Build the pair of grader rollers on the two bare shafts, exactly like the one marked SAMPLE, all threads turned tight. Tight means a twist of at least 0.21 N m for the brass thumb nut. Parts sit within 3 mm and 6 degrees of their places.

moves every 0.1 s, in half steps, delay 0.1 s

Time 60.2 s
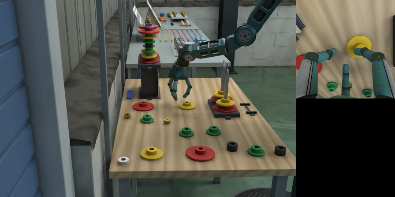C520 R534652659500600500563500422050t500466652i529517653m471517652e603570628

R496504499 B523501550
B528501560
R496502499 B532502567
R498500499 B533502572
B532502570
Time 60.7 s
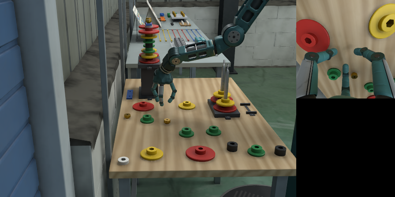C520 R511652637500600499579500438050t500466652i529517653m471517652e586570623

B530502565
B527502557
B521501545
B514501530
B506500514
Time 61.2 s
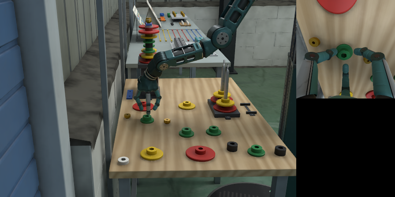C520 R497652616501600500589499454050t500466652i529517653m471517652e573570616

R504496502
hold
hold
hold
hold
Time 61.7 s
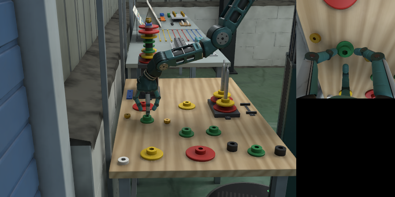C520 R497652616500600500589500455050t500466652i529517653m471517652e573570616

R499510498
R500520496t500502500i498499500m502499500
R500524496t500503499i495497499m504497499
R499526498t500502500i498499500m501499500
R500524500t500504500i496498500m504498500
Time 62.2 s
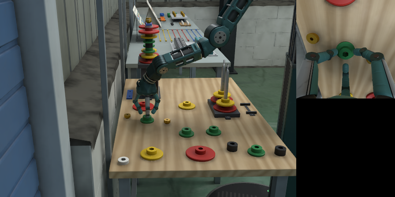C520 R497657615500600499589500455045t500469652i526515652m473515652e570568615

R500522500i496498501
R500512500t500504500i496498500m503498500
R501504502t500504500i495497500m504498500
Rt500499500i500500499
Rm501500500
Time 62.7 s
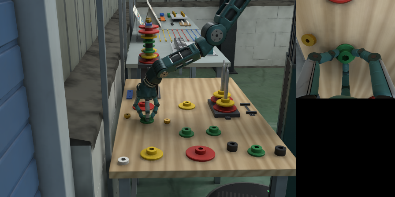C520 R497660615500600499589500455037t500472652i523513653m477513652e568567615

Rt500505498i493496497m505497498
Rt500511497i486492495m511494495
Rt500511497i486492495m512493495
R500494500t500509497i488493495m511494495
R501470502
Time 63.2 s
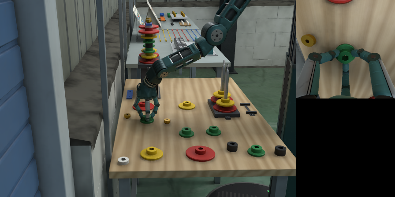C520 R497659615500600500589500455035t500473652i522512652m478513652e568567615

R508442505500504500500m510494496
R523422514500506500500
R539414521500508500500t500510496i487493494m512493495
R550410528499512498500t500512496i485492493m513492494
R559404534499514498500t500513495i483491492m515491493
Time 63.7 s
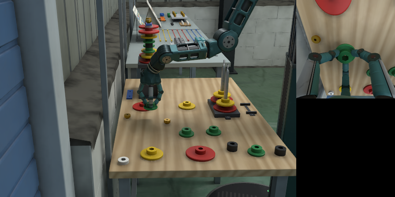C520 R504640619500600499586500449034t500473652i521512652m478513652e584575618

R566404542501516497500
R571404543501518497500
R574406544501520497500
R578408546501522497500
R580414550501524497500
